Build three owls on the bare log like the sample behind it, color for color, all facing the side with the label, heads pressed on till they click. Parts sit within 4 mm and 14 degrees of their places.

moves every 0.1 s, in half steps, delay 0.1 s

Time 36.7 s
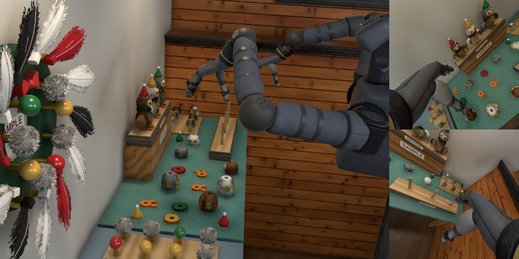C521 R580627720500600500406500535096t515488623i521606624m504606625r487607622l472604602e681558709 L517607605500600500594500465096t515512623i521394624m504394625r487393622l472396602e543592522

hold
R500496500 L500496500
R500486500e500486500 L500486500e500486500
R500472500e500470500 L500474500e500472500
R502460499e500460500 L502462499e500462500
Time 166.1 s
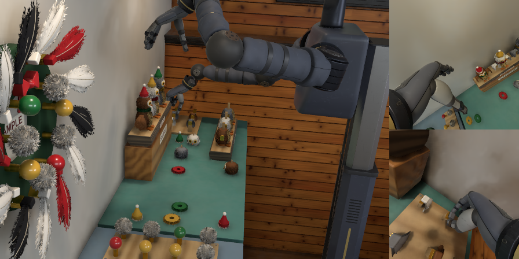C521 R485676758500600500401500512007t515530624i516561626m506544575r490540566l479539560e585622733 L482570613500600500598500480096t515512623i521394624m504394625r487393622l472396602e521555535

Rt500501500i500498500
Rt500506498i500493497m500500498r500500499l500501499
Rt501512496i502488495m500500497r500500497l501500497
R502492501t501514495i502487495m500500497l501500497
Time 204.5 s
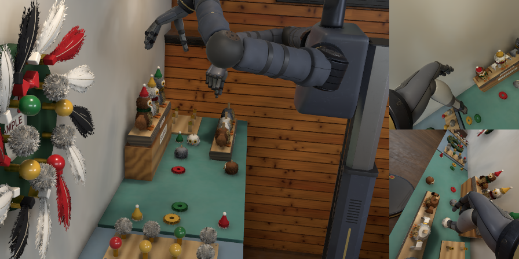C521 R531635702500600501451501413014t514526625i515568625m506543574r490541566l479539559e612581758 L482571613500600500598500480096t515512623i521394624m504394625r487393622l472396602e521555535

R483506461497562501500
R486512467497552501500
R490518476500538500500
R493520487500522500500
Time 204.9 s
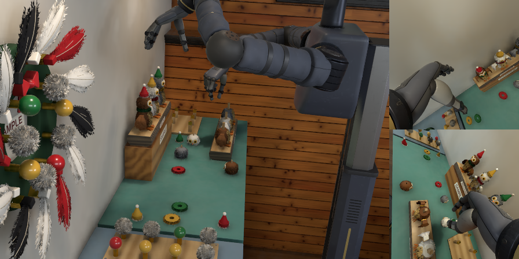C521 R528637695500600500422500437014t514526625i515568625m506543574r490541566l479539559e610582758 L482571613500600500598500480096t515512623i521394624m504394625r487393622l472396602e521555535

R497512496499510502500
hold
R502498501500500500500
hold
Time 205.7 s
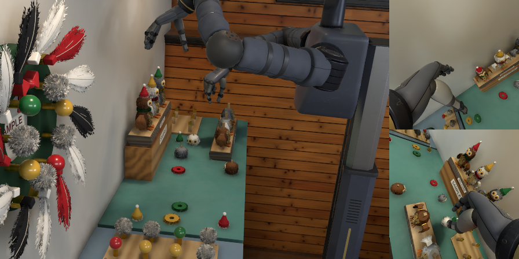C521 R528639694500600500416500446014t514526625i515568625m506543574r490541566l479539559e610583758 L482571613500600500598500479096t515512623i521394624m504394625r487393622l472396602e521555535

B500500459
R503500504 L502500505 B500500447
L501500507 B500500438
B500500432
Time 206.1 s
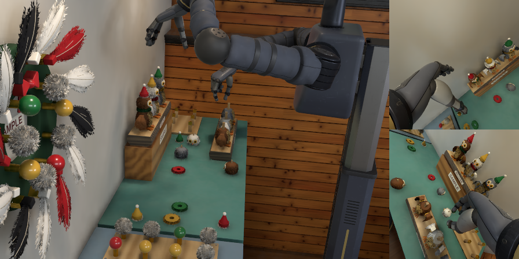C521 R539639706500600500410500457014t514526625i515568625m506543574r490541566l479539559e633583758 L482571633500600500594500466096t515512623i521394624m504394625r487393622l472396602e509555553

R502500501 L502498501 B500500428
B500500427
B500500429
B500500434
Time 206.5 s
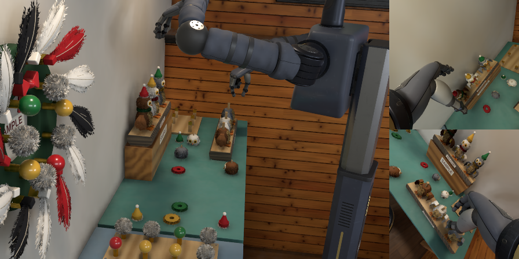C521 R558639721500600500403500475014t514526625i515568625m506543574r490541566l479539559e656583755 L488571660500600500586500449096t515512623i521394624m504394625r487393622l472396602e500555574

B500500442
B500500452
R498498498 B500500464
L498500496 B500500478
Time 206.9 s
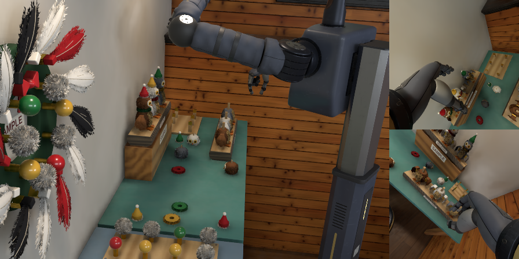C521 R578640732500600500400500493014t514526625i515568625m506543574r490541566l479539559e680583747 L498570684500600500575500434096t515512623i521394624m504394625r487393622l472396602e494555597

R496498498
L496500494
hold
R498500498
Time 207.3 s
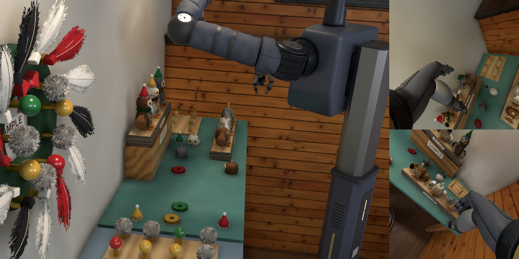C521 R582639733500600500400500497014t514526625i515568625m506543574r490541566l479539559e685583745 L501570688500600500573500431096t515512623i521394624m504394625r487393622l472396602e493555602

L502500502
hold
hold
hold
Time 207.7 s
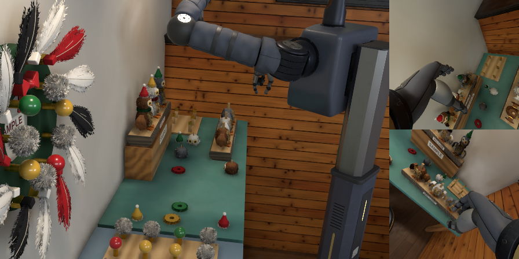C521 R581639733500600500400500497014t514526625i515568625m506543574r490541566l479539559e684583745 L500570688500600500573500431096t515512623i521394624m504394625r487393622l472396602e493555601

hold
E508500
E530500
E561500
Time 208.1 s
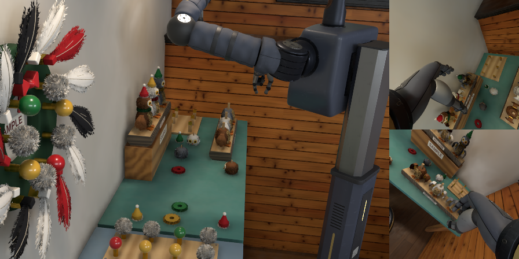C521 R581639733500600500400500497014t514526625i515568625m506543574r490541566l479539559e684583745 L500570688500600500573500432096t515512623i521394624m504394625r487393622l472396602e493555601

E594500
E622500
E641500
E649500
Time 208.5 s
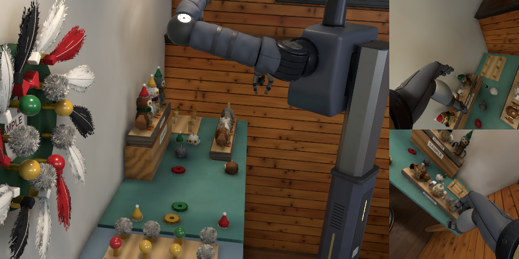C521 R581639733500600500400500497014t514526625i515568625m506543574r490541566l479539559e684583745 L500570688500600500573500431096t515512623i521394624m504394625r487393622l472396602e493555601

E645500
E629500
E604500
E570500
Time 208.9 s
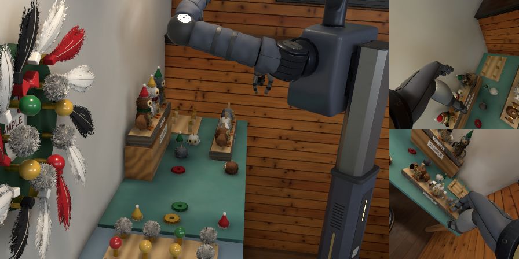C521 R581639733500600500400500497014t514526625i515568625m506543574r490541566l479539559e684583745 L500570688500600500573500431096t515512623i521394624m504394625r487393622l472396602e493555601

hold
hold
hold
hold
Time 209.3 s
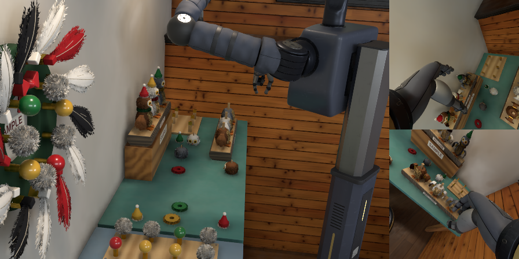C521 R581639733500600500400500497014t514526625i515568625m506543574r490541566l479539559e684583745 L500570688500600500573500431096t515512623i521394624m504394625r487393622l472396602e493555601

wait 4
Li501500500r500508501l500501501
Li502500500m501500500r500538496l502520507
Li502500500m502500500r502562471l505552498
Lr502552450l507562471
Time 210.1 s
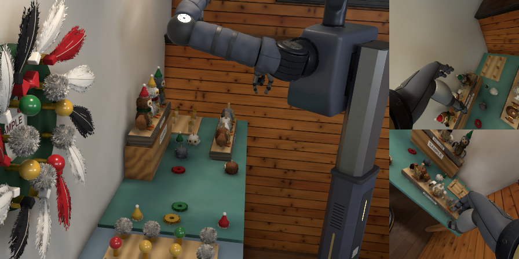C521 R581639733500600500400500497014t514526625i515568625m506543574r490541566l479539559e684583745 L500570688500600500573500431096t515512623i522395624m505394625r487421621l473410608e493555601

Lr503524452l505539452
Ll502512463
Ll500499484
Lr500500498l501500498
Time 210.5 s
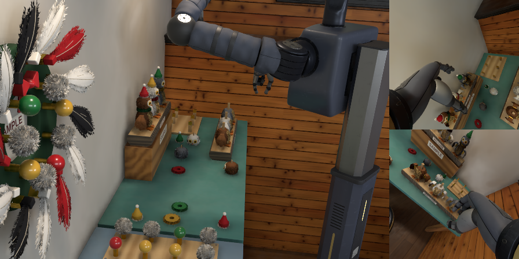C521 R581639733500600500400500497014t514526625i515568625m506543574r490541566l479539559e684583745 L500570688500600500573500431096t515512623i523394624m506394625r490460568l479462564e493555601

L500506494t500492501i500511501m500508500l500499498
L498514484t500488501i500515501m500512500
L496538469500498500500t500487501i501513500m500512500
L495570457500496500500t500488500i501511500m500512500
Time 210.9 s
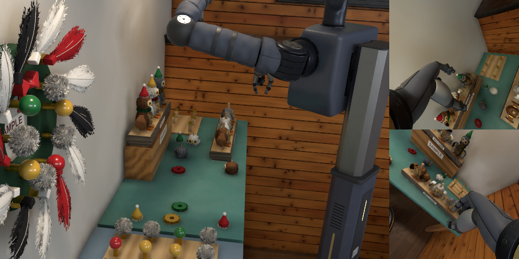C521 R581639733500600500400500497014t514526625i515568625m506543574r490541566l479539559e684583745 L500572687500600500573500431087t515505624i523405626m506401625r490460566l478461560e493556600

L493594451500496500500t500487500i500511500m500512500
L494604448500496500500t500489500i500505500m500511500
L494608448500496500500t500495500i500504500m500505500e499548434
L495608450500496500500t500497500i500503500e502544430
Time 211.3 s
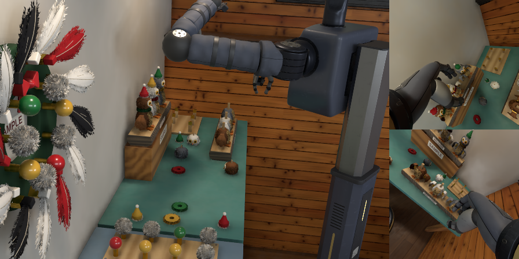C521 R581639733500600500400500497014t514526625i515568625m506543574r490541566l479539559e684583745 L499591677500600500575500434057t515489624i524418625m506416625r490460566l478461560e490567587

L496608452499496498500t501484498i499510499m500507498r500500498l501500498
L496608452499496498500t500496500i500502500m500503500r500500499l501500499
L496608452500496500500t500503500i500497500m501500500
L496608452r500500501l500500501
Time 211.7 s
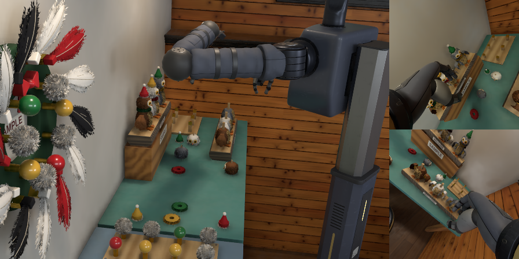C521 R581639733500600500400500497014t514526625i515568625m506543574r490541566l479539559e684583745 L498615666500600500577500436040t516479624i523425625m506422624r490460565l479461559e492577573

L496608452500496500500
L496608452500496500500e519524451
L494610453500496500500
L494610453500496500500
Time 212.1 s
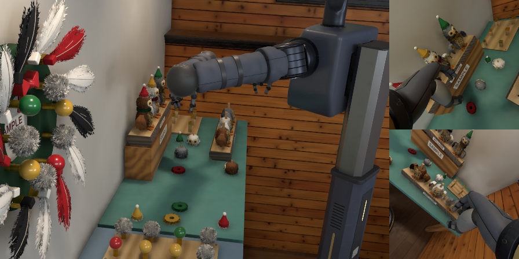C521 R581639733500600500400500497014t514526625i515568625m506543574r490541566l479539559e684583745 L497638655500600500579500438052t515486624i524420625m507420625r490460566l479461560e496584561

L495610455500496500500
L495608455500496500500
L496606454
L496604458500496500500e511522489
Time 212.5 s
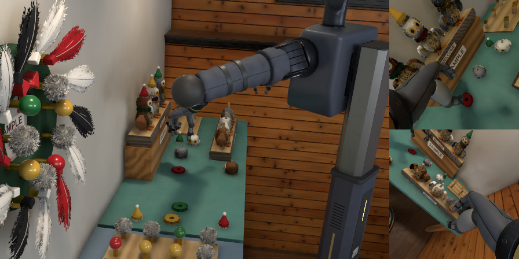C521 R581639733500600500400500497014t514526625i515568625m506543574r490541566l479539559e684583745 L495663645500600500580500440052t515486624i524420625m507420625r490460566l479461560e500590554

L496588465
L499564477
L499538487
L500514496
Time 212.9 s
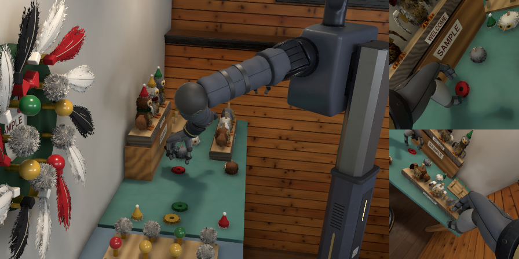C521 R581639733500600500400500497014t514526625i515568625m506543574r490541566l479539559e684583745 L495682638500600500581500442052t515486624i524420625m507420625r490460566l479461560e502595553

L499502498
hold
hold
L498520501
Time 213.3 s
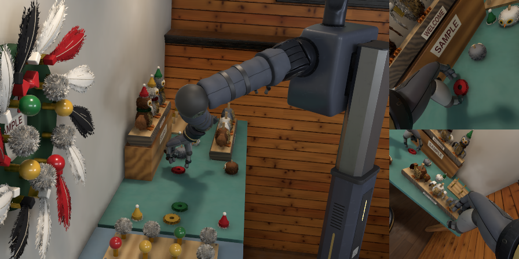C521 R581639733500600500400500497014t514526625i515568625m506543574r490541566l479539559e684583745 L495684637500600500581500442052t515486624i524420625m507420625r490460566l479461560e502596553

L496540500
L497534499501500502500
L498516501
hold
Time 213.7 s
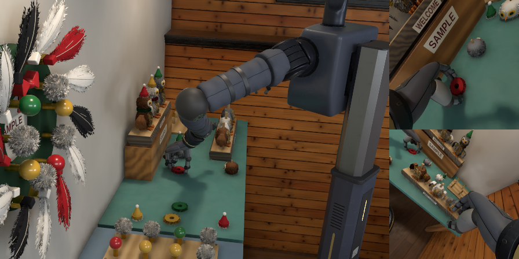C521 R581639733500600500400500497014t514526625i515568625m506543574r490541566l479539559e684583745 L494690637500600500581500442052t515486624i524420625m507420625r490460566l479461560e503599554

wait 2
L500502500
Lt500494500i500504500m500504500
Li500505500
Lm500504500
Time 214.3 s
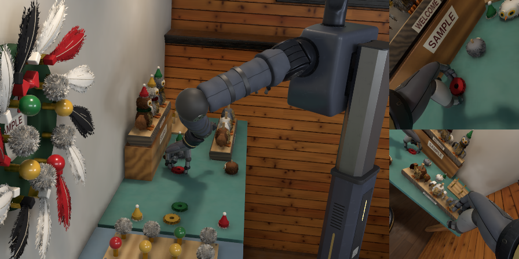C521 R581639733500600500400500497014t514526625i515568625m506543574r490541566l479539559e684583745 L494690637500600500581500442051t515487624i523420625m507421625r490460566l479461560e503599554

Lt500495500i500505500m500504500
Li500505500m500504500
Lt500496500m500504500
Lt501500500i500504500m500504500
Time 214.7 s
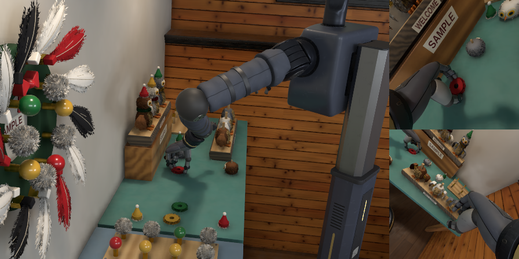C521 R581639733500600500400500497014t514526625i515568625m506543574r490541566l479539559e684583745 L494690637500600500581500442042t515483624i523427625m507426625r490460566l479461560e503599554

Li500505500m500504500
Lm500504500
Lt500496500i500500499m499500500
Lt500490499i500501499m499501499r500500498l500500498
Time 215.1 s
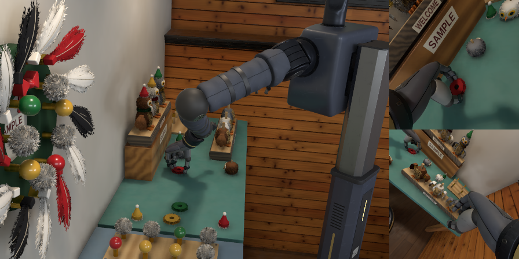C521 R581639733500600500400500497014t514526625i515568625m506543574r490541566l479539559e684583745 L494690637499600500581501442039t515484624i524430626m507430625r490460566l479461560e503599555

Lt501486498i499503499m500503499r500500497
Lr500500497l501500497
Lt501488498i499506499m500505499r500500497
Lr500500497l501499498
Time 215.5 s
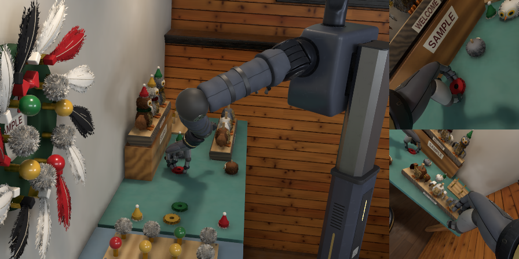C521 R582639733500600500400500497014t514526625i515568625m506543574r490541566l479539559e684583745 L494690637500600500581500442036t515481624i523430625m506430625r490460563l479461558e503599554

Lr500500497l500500498
Lr500500497l500500498
hold
L498494501t500488498r500499497l500499498
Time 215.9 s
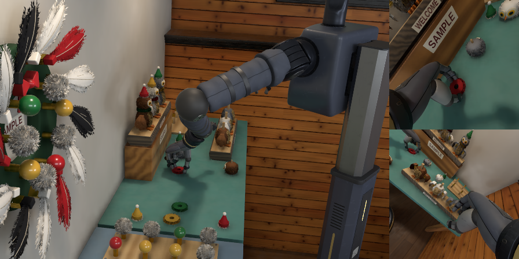C521 R581639733500600500400500497014t514526625i515568625m506543574r490541566l479539559e684583745 L494690637500600500581500442035t515481624i523431625m506431625r490460560l479460555e503599554

L501480502
L506454509t500490499l500499498
L512434519500502500500t500492499i500504500m500504499r499499499l500499498
L525420541500504500500e485480517
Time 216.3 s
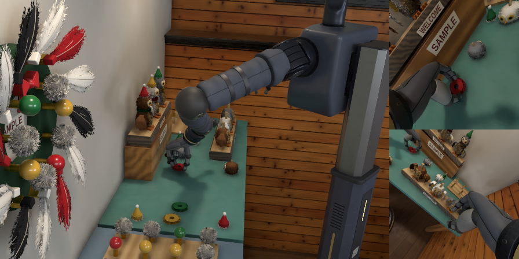C521 R581639733500600500400500497014t514526625i515568625m506543574r490541566l479539559e684583745 L495685638499600500581501442035t514480624i523431625m506431625r490459557l478459552e502597553

L539416564500508500500r500498499
L549424579500510500500
L555436588499510498500
L557444593499512498500e477514592
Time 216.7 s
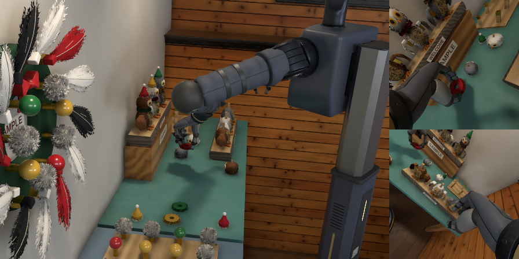C521 R581639733500600500400500497014t514526625i515568625m506543574r490541566l479539559e684583745 L502668650499600501578501438035t514481624i524430626m506430625r490457556l478458551e499595560

L558450595500512500500e480512605
L561458596500512500500e490514612
L562462600500512500500e498514617
L562468600500512500500e505508619
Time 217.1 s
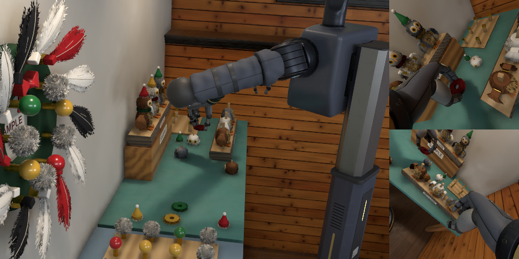C521 R581639733500600500400500497014t514526625i515568625m506543574r490541566l479539559e684583745 L515657671500600500572500431035t514481624i524430626m506430625r490457556l478458551e495599582

L563472602500512500500
L563476602500512500500
L563482602500512500500
L562490600502512499500e538500603
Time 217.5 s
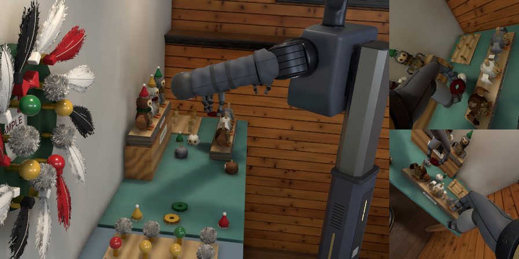C521 R581639733500600500400500497014t514526625i515568625m506543574r490541566l479539559e684583745 L529651693500600500566500425035t514481624i524430626m506430625r490457556l478458551e498601608

L559498593503512501500e540496592
L542510567501510502500t501490499i499505499
L525520540t501489498m500505498
L511516517502502499500i499506498
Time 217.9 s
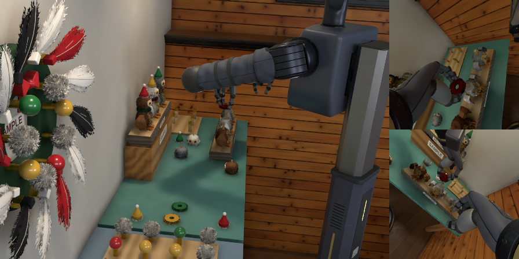C521 R581639733500600500400500497014t514526625i515568625m506543574r490541566l479539559e684583745 L541650713500600499559500419035t514481624i524430626m506430625r490457556l478458551e506601628

Lt501492499i500504499m500504499
hold
hold
Lt500492499
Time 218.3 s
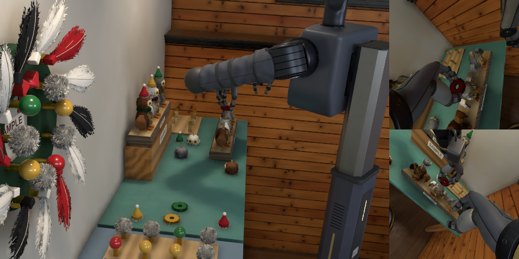C521 R581639733500600500400500497014t514526625i515568625m506543574r490541566l479539559e684583745 L543652715500600500558500419035t515481624i524430625m506431625r490457556l478458551e508602630

L500504500
L497510499
L497512499
L497510499
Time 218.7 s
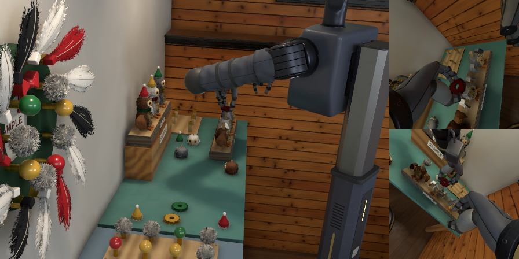C521 R581639733500600500400500497014t514526625i515568625m506543574r490541566l479539559e684583745 L543654715500600500558500419035t515481624i524430625m506431625r490457556l478458551e508603629

L500510500
L500510500
L500510500
L500512500
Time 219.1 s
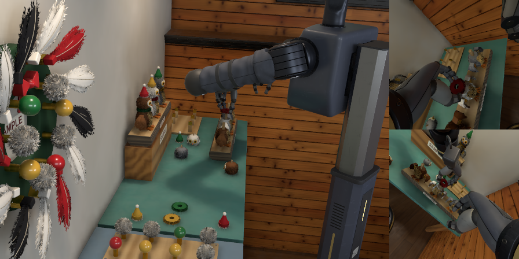C521 R581639733500600500400500497014t514526625i515568625m506543574r490541566l479539559e684583745 L543656715500600500558500419035t515481624i524430625m506431625r490457556l478458551e508604629

L500512500
L500510500
L500510500
L501510497
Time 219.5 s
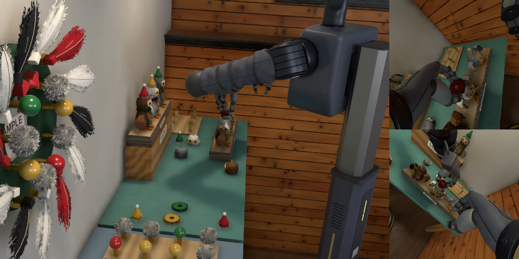C521 R581639733500600500400500497014t514526625i515568625m506543574r490541566l479539559e684583745 L542658715500600500559500419035t515481624i524430625m506431625r490457556l478458551e509605629

L501510497
L500512500
L500512500
L500510500
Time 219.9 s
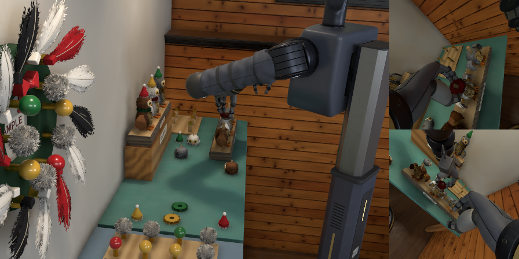C521 R581639733500600500400500497014t514526625i515568625m506543574r490541566l479539559e684583745 L543661715500600500559500419035t515481624i524430625m506431625r490457556l478458551e509607629

L500510500
L500510500
hold
hold
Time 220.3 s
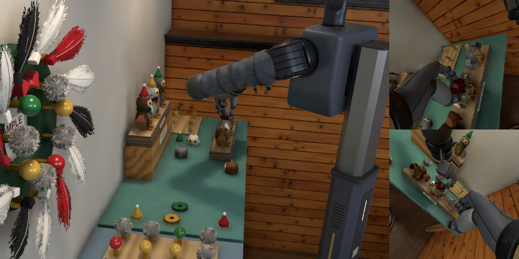C521 R581639733500600500400500497014t514526625i515568625m506543574r490541566l479539559e684583745 L543663715500600500559500419035t515481624i524430625m506431625r490457556l478458551e510608628

Lt500494499i499503499m500503499
Lt500498500i500501500m500501500
Lt500501500i500499500m500499500
Lt500502500i500498500m500498500
Lt500503500i500497500m500496500
Lt500504500i500496500m500496500
Li500494500m500494500r500501502l500501504
Lt501500500i500495500r500502506l500501503
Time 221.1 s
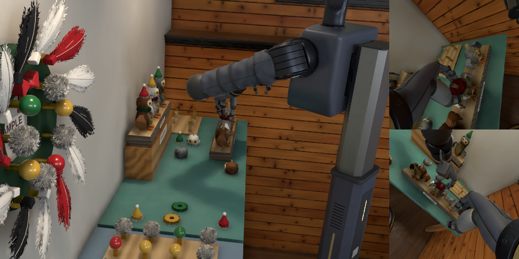C521 R581639733500600500400500497014t514526625i515568625m506543574r490541566l479539559e684583745 L543663715500600500559500419043t514485624i524427625m506426625r490457556l478458551e510608628

Lm500497500r500501504l501502506
Ll500501503
Lr500500502l500500503
Ll500500502
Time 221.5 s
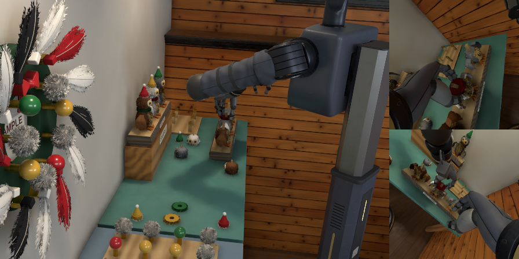C521 R581639733500600500400500497014t514526625i515568625m506543574r490541566l479539559e684583745 L543663715500600500559500419048t515485624i524422625m506422625r490459561l478461557e510608628

Ll501501502
Lr500500502l501500501
Ll501500501
Lr500500502l500500501
Le511528491
Lr500501501e525558481
L502500499r500501501e536572477
